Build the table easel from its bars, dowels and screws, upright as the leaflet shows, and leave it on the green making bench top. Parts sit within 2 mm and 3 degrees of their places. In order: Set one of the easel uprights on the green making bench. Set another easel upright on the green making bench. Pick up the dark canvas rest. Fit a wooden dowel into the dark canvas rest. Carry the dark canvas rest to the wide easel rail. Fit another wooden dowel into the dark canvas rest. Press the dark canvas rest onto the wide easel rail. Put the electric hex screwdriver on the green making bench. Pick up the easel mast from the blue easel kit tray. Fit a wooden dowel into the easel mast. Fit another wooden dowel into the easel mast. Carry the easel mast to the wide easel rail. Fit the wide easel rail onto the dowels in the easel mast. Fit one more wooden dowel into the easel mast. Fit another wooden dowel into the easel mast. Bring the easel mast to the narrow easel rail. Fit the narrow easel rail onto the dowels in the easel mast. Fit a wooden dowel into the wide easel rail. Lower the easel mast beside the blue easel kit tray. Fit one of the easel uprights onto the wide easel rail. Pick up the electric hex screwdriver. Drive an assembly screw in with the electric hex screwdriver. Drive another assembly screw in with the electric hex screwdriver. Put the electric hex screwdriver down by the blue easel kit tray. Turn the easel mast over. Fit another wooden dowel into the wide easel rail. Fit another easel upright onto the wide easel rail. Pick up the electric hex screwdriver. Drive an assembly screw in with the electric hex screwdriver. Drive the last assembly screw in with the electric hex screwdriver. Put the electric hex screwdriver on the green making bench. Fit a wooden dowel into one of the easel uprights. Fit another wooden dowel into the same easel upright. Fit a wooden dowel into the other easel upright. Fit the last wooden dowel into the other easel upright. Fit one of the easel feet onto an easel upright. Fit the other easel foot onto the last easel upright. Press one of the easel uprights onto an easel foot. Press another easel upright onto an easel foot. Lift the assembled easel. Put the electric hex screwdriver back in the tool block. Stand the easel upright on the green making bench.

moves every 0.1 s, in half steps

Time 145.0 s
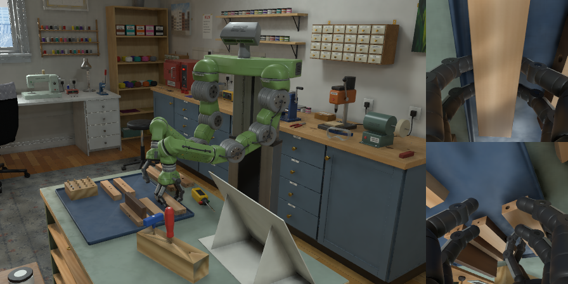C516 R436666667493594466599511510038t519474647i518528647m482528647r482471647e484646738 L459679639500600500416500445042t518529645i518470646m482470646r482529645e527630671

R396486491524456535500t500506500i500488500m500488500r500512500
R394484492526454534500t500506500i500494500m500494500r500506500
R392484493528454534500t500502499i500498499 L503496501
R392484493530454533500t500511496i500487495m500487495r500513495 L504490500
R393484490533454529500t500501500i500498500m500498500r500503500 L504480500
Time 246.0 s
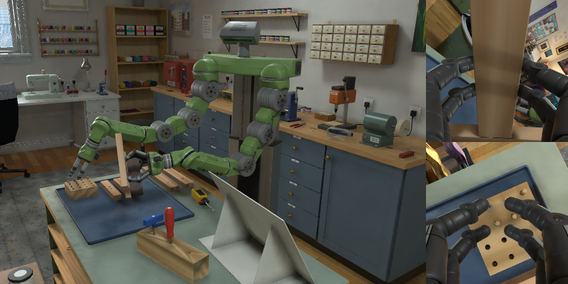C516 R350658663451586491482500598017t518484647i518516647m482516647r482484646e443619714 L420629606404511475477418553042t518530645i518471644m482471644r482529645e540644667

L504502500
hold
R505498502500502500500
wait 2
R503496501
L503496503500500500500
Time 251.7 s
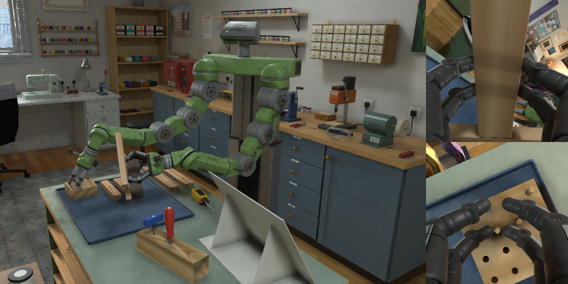C516 R348666663451587491482500598013t518486646i518514647m482513646r482487646e442620713 L420630606404511475477420555042t518530645i518471644m482471644r482529645e540644667

Rm500504501
R503498501t500501501i500498500m500501501r500499501
Rt500504501i500494500m500496501r500504501
Rm500496500r500504500
Rt500506500i500494500m500494500r500505500
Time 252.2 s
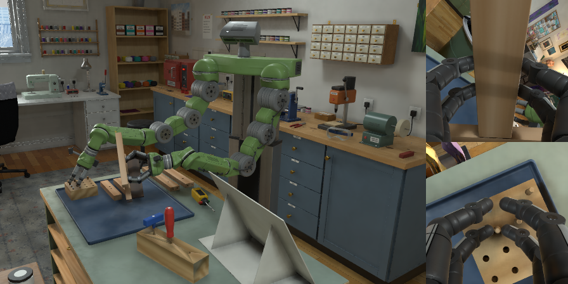C516 R348666663451587491482500598005t518489647i518510647m482512647r482488647e442620713 L420630606404511475477420555042t518530645i518471644m482471644r482529645e540644667

Rt500506500i500494500m500494500r500506500
Rt500506500i500495500m500494500
Rt500502499i500496498m500495498r500505498
Rt500505496i500492495m500491495r500509495
Rt500502498i500496497m500495497r500506497
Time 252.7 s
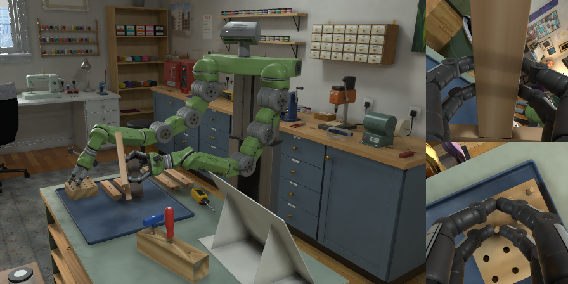C516 R348666662451587491482500598000t518494646i518506646m482509647r482490647e442620713 L420630606404511475477420555042t518530645i518471644m482471644r482529645e540644667

hold
Rr500505498
Rm500495498
hold
R503498501
R503492501 Lt501453473m501560455
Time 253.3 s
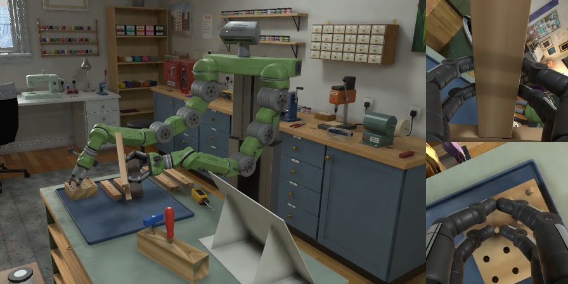C516 R348666662451587491482500598000t518493646i518506646m482510647r482489647e442620713 L420630606404511475477420555042t518530645i518471644m482471644r482529645e540644667

R503484501
R503468501
R505454502
R512442501498500501500
R524436500493502499500
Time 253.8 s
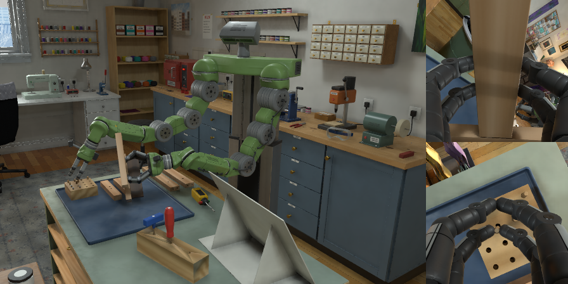C516 R349656662451586490482501598000t518493646i518506646m482510647r482489647e442618713 L420630606404511475477420555042t519529644i518471644m482471644r482530645e540644667

R547434497485504496500
R572438495478506494500
R591442493473506492500
R601442491469504489500
R603442492468502488500
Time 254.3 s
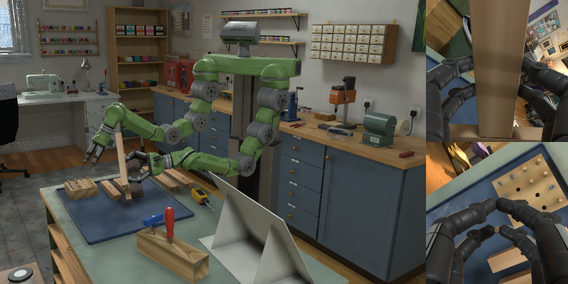C516 R370640660455585472487525596000t518493646i518506646m482510647r482489647e451624718 L420630606404511475477420555042t519529644i518471644m482471644r482530645e540644667

R603444492468500486500
R603444492468498486500
R603446490468494488500
R601448491470492487500
R590452491475492487500
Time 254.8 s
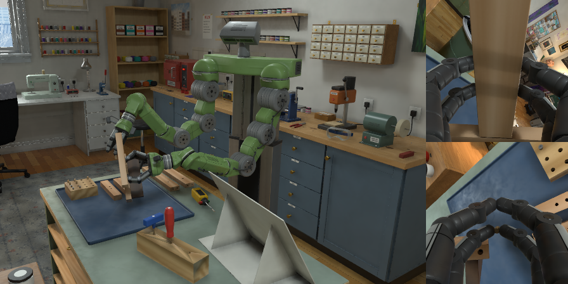C516 R397626657465577447488552584000t518493646i518506646m482510647r482489647e462630725 L420630606404511475477420555042t519529644i518471644m482471644r482530645e540644667

R566464495483494490500
R542478497489496494500
R521490497
hold
R503498501
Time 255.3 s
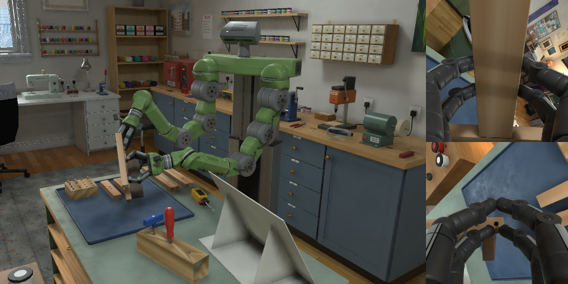C516 R404622656469575441488558580000t518493646i518506646m482510647r482489647e465631727 L420630605404511475477420555042t519529644i518471644m482471644r482530645e540644667

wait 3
R505496502
hold
Li501561456m501560455r501439455
Li501561456m501560455r501439455
Li501561456m501560455r501439455
Li501561456m501560455r501439455
R503500497498500501500 Li501561456m501560455r501439455
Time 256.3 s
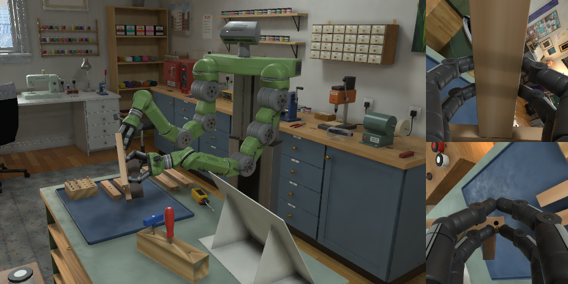C516 R404622656470575441488558580000t518493646i518506646m482510647r482489647e465631727 L420630606404511475477420555042t519529644i518471644m482471644r482530645e540644667

R501506493496502500500 Li501561456m501560455r501439455
R501506493494502501500 Li501561456m501560455r501439455
Li501561456m501560455r501439455
Li502561456m501560455r502439455
Lt499453474i502561456m502560455r502439455
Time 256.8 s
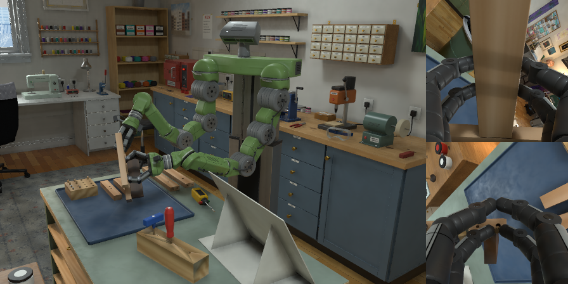C516 R404623655469573439488561579000t518493646i518506646m482510647r482489647e466632727 L420630606404511475477420555042t519529644i518471644m482471644r482530645e540644667

Li502561456m502560455r502439455
R503498501 Lt500453474i502560456m502560455r502439455
R500498500 Li502560456m502561455r502439455
R500500500 Li502560456m502561455r502439455
R500500500 Li502560456m502560455r502439455
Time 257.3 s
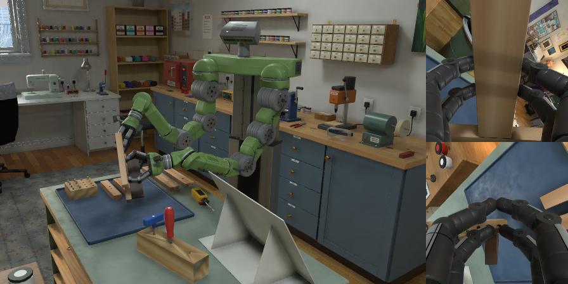C516 R404624654469573439488561578000t518493646i518506646m482510647r482489647e465632727 L420630606404511475477420555042t518530644i518471644m482471644r482529645e540644667

R502504499502498499500 Li502560456m502560455r502439455
R505506496 Li502560456m502560455r502439455
R505506496500500500500 Li502560456m502560455r502439455
R505504498 Li502560456m502560455r502439455
Li502560456m502560455r502439455
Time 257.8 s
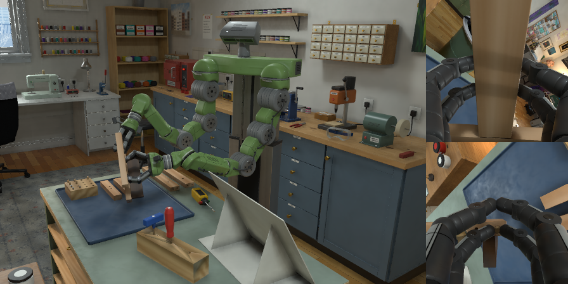C516 R404625653470573439488560579000t518493646i518506646m482510647r482490647e466633727 L420630605404511475476420555042t518530644i518471644m482471644r482529645e540644667

Li502560456m502561455r502439455
Li502560456m502561455r502439455
Li502560456m502561455r502439455
R504498498 Li502560456m502561455r502439455
Rt500501499i500498499m500496498r500504498 Li502560456m502561455r502439455
Rt500496500i500503500m500500499r500499499 Li502560456m502561455r502439455
R503498501t500492500i500508500m500504499r500495500 Li502560456m502561455r502439455
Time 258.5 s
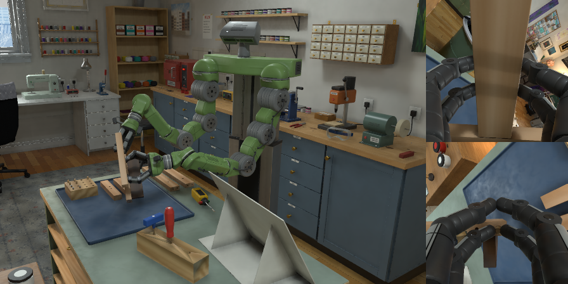C516 R404625653470573439488560579000t518492646i518507646m482511647r482490646e466633727 L420630605404511475477420555042t518530644i518471644m482471644r482529645e540644667

Rt500492501i500509501m500505500r500494501 Li502560456m502561455r502439455
Rm500505501r500495501 Li502560456m502560455r502439455
Rt500498500 Li502560456m502560455r502439455
Rm500501500 Li502560456m502560455r502439455
Ri500501500 Li502560456m502560455r502439455
Li502560456m502560455r502439455
Li502560456m502560455r502439455
Li502560456m502560455r502439455
R502492505 Li502560456m502560455r502439455
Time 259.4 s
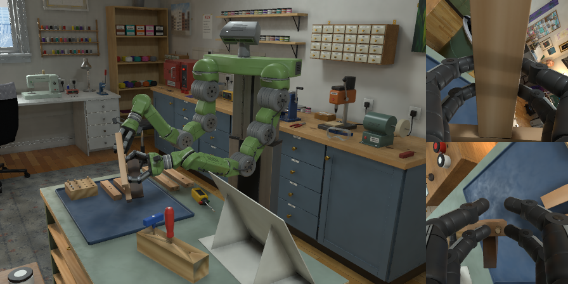C516 R404626653470573439488560579016t518484647i518516647m482516646r482484647e466633727 L420630606404511475477420555042t518530644i518471644m482471644r482529645e540644667

R499482513 Li502560456m502560455r502439455
R497472519 Li502560456m502560455r502439455
R497466523 Li502560456m502560455r502439455
R494460527 Li502560456m502560455r502439455
R493458529 Li502560456m502560455r502439455
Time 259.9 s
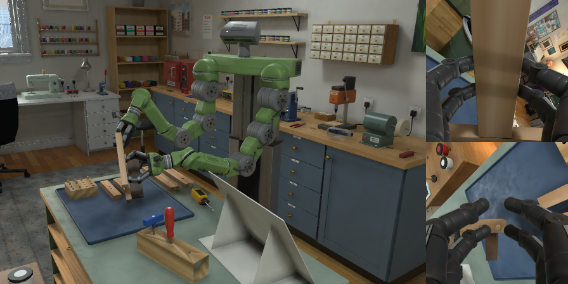C516 R402619658469573439488561579016t518484647i518516647m482516646r482484647e463630727 L420630606404511475477420555042t518530644i518471644m482471644r482529645e540644667

R495466524 Li502560456m502560455r502439455
R499482513 Li502560456m502560455r502439455
Li502560456m502560455r502439455
Li502560456m502560455r502439455
Li502560456m502560455r502439455
R504492500 L503492501i502560456m502560455r502439455
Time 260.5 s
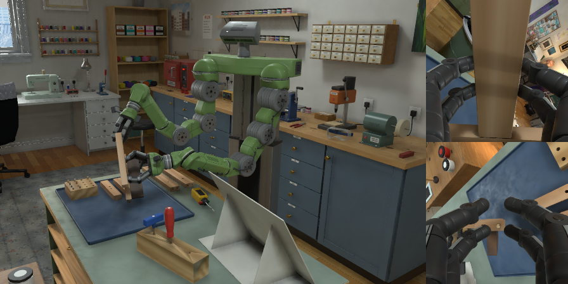C516 R401615661470573439488560579016t518484647i518516647m482516646r482484647e461627728 L420630606404511475477420555042t518530644i518471644m482471644r482529645e540644667

R504482500e496488495 L503480503i502560456m502560455r502439455e497486499
R503466501e496474495 L503464503i502560456m502560455r502439455e497470497
R503452503e496460495 L505450502i502560456m502560455r502439455e497460497
R505452502e497458497 L504450500i502560456m502560455r502439455e497460497
R505460502e499462498 L504456500i502560456m502560455r502439455e497462497
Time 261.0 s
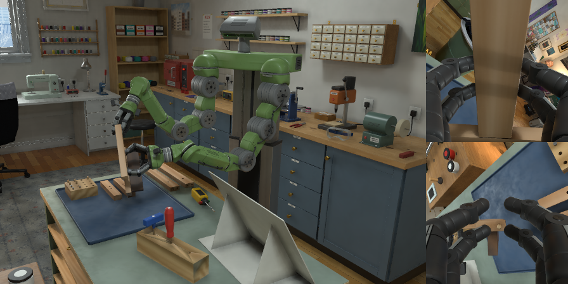C516 R401606661469573439488561579016t518484647i518516647m482516646r482484647e460619727 L420621606404511475477420555042t518530644i518471644m482471644r482529645e539637666

R504464500e499466498 L503460501i502560456m502560455r502439455e497464497
R503466501e499468498 L503464501i502560456m502560455r502439455e497466499
R503466501e499468498 L503464501i502560456m502560455r502439455e497466499
R503466503e499468498 L503466503i502560456m502560455r502439455e499466498
R505464502e499468498 L505462502i502560456m502560455r502439455e497464499
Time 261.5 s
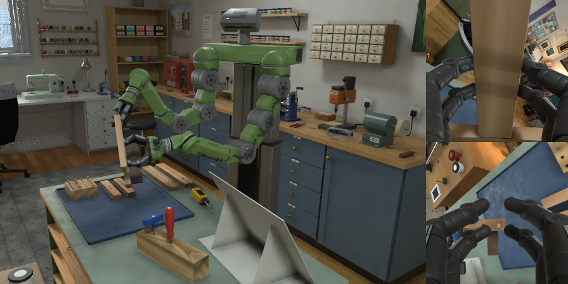C516 R401597661470573439488560579016t518484647i518516647m482516646r482484647e460610727 L420612606404511475476420555042t518530644i518471644m482471644r482529645e539628666

R505464502e499466498 L505460502i502560456m502560455r502439455e497464499
R504464500e499466498 L504462500i502560456m502560455r502439455e497464499
R503464501e499466498 L503464501i502560456m502560455r502439455e497464499
R503466501e499468498 L503464501i502560456m502560455r502439455e497464499
R503474503e503474501 L503470501i502560456m502560455r502439455e500466500
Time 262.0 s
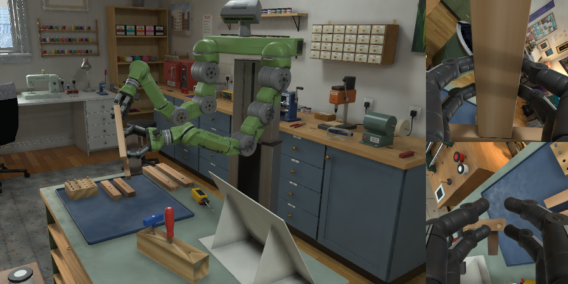C516 R401588661470573439488560579016t518484647i518516647m482516646r482484647e460601727 L420603606404511475477420555042t518530644i518471644m482471644r482529645e539619666

Re504486500 Li502560456m502560455r502439455e500478500
L505494502i502560456m502560455r502439455
Li502560456m502560455r502439455
Li502560456m502560455r502439455
Li502560456m502560455r502439455
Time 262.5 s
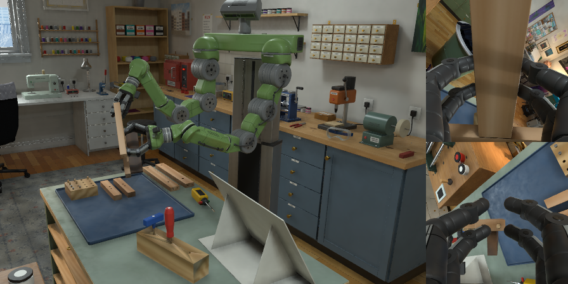C516 R401587661470573439488560579016t518484647i518516647m482516646r482484647e461600728 L420602606404511475476420555042t518530644i518471644m482471644r482529645e540616667

Rt500498500i500501500m500501500r500498500 Li502560456m502560455r502439455
R505502507498506496500t500493500i500507500m500507500r500493500 Li502560456m502560455r502439455
R505510511497516488500t500487500i500513500m500513500r500488500 Li502560456m502560455r502439455
R507524521495530474500t500484500i500517500m500517500r500484500 Li502560456m502560455r502439455
R509536531491544460500t500484500i500517500m500517500r500483500 Li502560456m502560455r502439455
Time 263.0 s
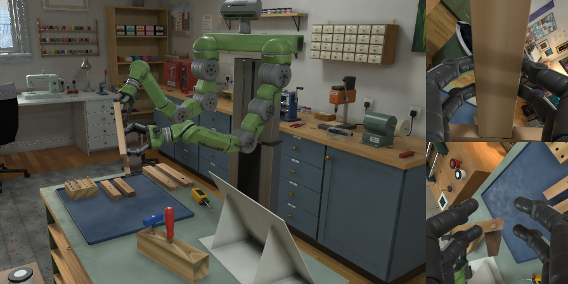C516 R401591664470576442509563577045t518469647i518530647m482530647r482471647e462601729 L420602606404511475477420555042t518530644i518471644m482471644r482529645e540616667

R511548539490556452500t500489500 Li502560456m502560455r502439455
R511552541491564449500 Li502560456m502560455r502439455
R514554542491568449500 Li502560456m502560455r502439455
R515554539492568451500 Li502560456m502560455r502439455
R519556538493568453500r500499500 Li502560456m502560455r502439455
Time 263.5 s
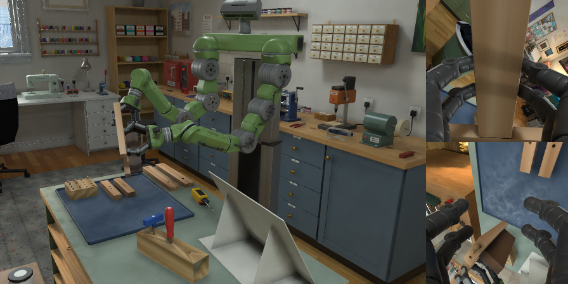C516 R404606675475583451575549545062t518461647i518538647m482538646r482462647e466607734 L420602606404511475477420555042t518530644i518471644m482471644r482529645e540616667

R520554535494570452500 Li502560456m502560455r502439455
R522554534495572454500 Li502560456m502560455r502439455
R525554533497574458500 Li502560456m502560455r502439455
R528554529496574460500 Li502560456m502560455r502439455
R533554525497574462500 Li502560456m502560455r502439455
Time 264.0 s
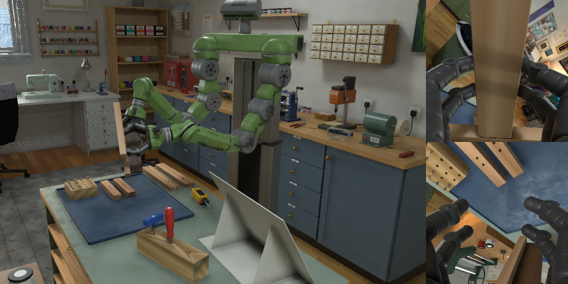C516 R410621683480590462597513481062t518461647i518538647m482538646r482461647e472613738 L420602606404511475477420555042t518530644i518471644m482471644r482529645e540616667

R536556523499576463500e530514513 Li502560456m502560455r502439455
R538554523500578465500e532512514 Li502560456m502560455r502439455
R543556518499578468500e533512516 Li502560456m502560455r502439455
R547556517500578470500e533514516 Li502560456m502560455r502439455
R548554514502580471500e530518513 Li502560456m502560455r502439455e497496497
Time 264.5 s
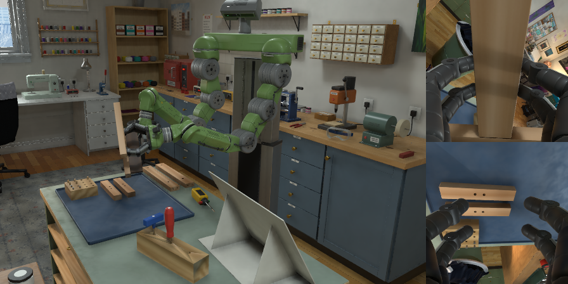C516 R421637689486596474560488421062t518461647i518538647m482538646r482461647e482618742 L420602606404511475477420555042t518530644i518471644m482471644r482529645e540616667

R551554512503580472500 Li502560456m502560455r502439455
R556554508502580475500 Li502560456m502560455r502439455
R560556507503582477500 Li502560456m502560454r502439455
R561556504506582478500 Li502560456m502560454r502439455
R563556503506582480500 Li502560456m502560455r502439455
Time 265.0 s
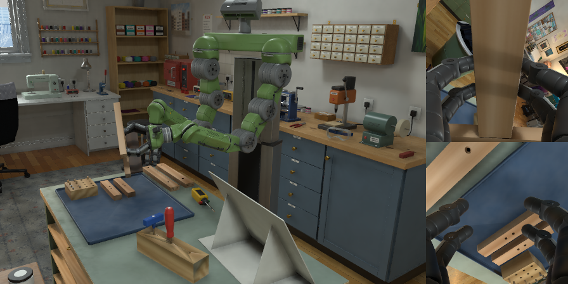C516 R435652691492599487487486402062t518461647i518538647m482539646r482461647e490624747 L420602606404511475476420555042t518530644i518471644m482471644r482529645e540616667

R564556502508584483500 Li502560456m502560455r502439455
R566556502509584485500 Li502560456m502560454r502439455
R565552500508580488500 Li502560456m502560454r502439455
R561548500509574490500 Li502560456m502560454r502439455
R548536499508556492500 Li502560456m502560454r502439455
